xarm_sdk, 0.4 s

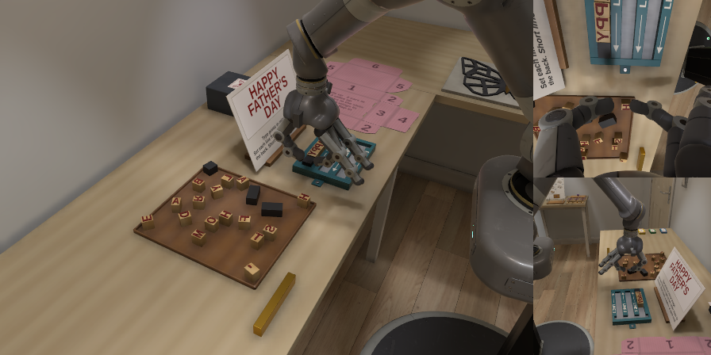R 498 -80 89, -5 1 -100, -99 16 5, 23, tips 0 -25 158, 30 123 158, 0 22 161, -30 125 157. Camera 294 713 697, 28 -73 -63, -93 -36 0
arm.set_servo_cartesian([497.9, -80.3, 89.5, 177.3, 0.0, -98.9])
arm.set_gripper_position(129)
arm.move_thumb(0.0, -24.6, 158.1)
arm.move_index(30.3, 123.4, 158.3)
arm.move_middle(0.0, 21.8, 160.7)
arm.move_ring(-30.3, 124.5, 156.9)

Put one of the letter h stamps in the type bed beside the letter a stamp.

arm.set_servo_cartesian([492.9, -13.6, 85.9, 176.6, 0.0, -98.9])
arm.move_thumb(0.0, -25.2, 158.2)
arm.move_index(30.3, 124.9, 156.8)
arm.move_middle(0.0, 21.9, 160.6)
arm.move_ring(-30.3, 123.7, 157.8)
